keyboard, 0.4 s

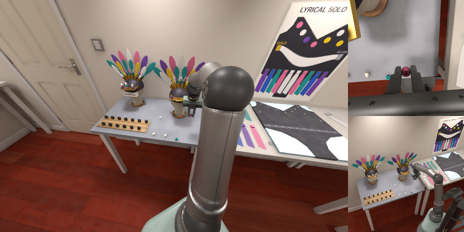R 108 463 565, 0 100 0, 99 0 -16, 17. Base. Head -27 40. Camera 612, 0 64 77, 100 0 0

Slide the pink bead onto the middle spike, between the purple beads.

> a46 r75 w34 x17
